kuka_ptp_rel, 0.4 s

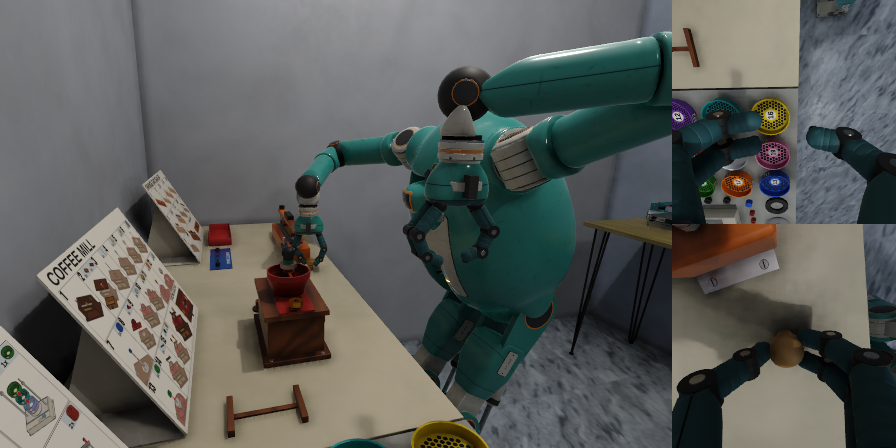R joints 63 80 -60 125 76 -76 -106, 375 -285 34, -3 0 -100, -97 24 3, 21, tips 0 -19 145, 12 19 146, -12 19 146. L joints 86 122 -60 132 -68 82 -149, 316 390 253, 1 0 -100, -100 7 0, 35, tips 0 27 130, 12 -25 131, -12 -25 131. Torso joints 429. Base. Camera 632 866 442, -28 -93 -24, -96 28 2

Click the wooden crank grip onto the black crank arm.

R: PTP_REL {A1 9.38, A2 -5.13, A3 3.25, A4 0.51, A5 6.70, A6 -9.79, A7 4.60}
R: GRIP(5.7)
L: PTP_REL {A1 -0.03, A2 -0.07, A3 -0.03, A4 -0.09, A5 -0.03, A6 0.00, A7 -0.04}
L: GRIP(35.3)
